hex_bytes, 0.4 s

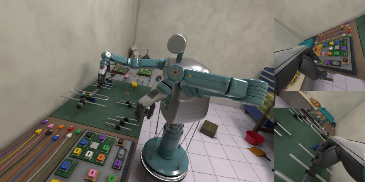R -217 466 1037, -2 100 0, -19 -1 -98, 17, tips 15 31 125, 23 63 126, 6 63 125. L 80 360 488, 0 100 0, 84 0 55, 21, tips 15 -22 124, 15 -72 125, 7 -43 74. Base. Camera 1376, 6 44 90, 99 -14 0

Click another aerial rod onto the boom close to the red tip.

C808918BC81981F81DB8D8007E6800800825800800826800800800800800800800C90800800800800800800800800800800800800
